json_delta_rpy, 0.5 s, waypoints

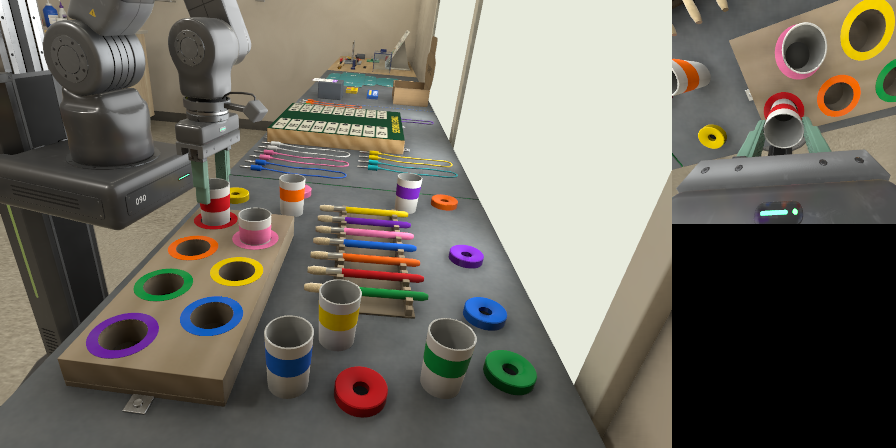R 318 -64 96, 0 0 -100, 0 -100 0, 50. Camera 693 -635 382, -23 86 -46, 95 30 7

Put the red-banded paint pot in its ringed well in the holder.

{"arm": {"position": {"x": 0.8, "y": 0.0, "z": -23.9}, "rotation": {"roll": 0.0, "pitch": 0.1, "yaw": 0.0}, "grip": 0.66}}
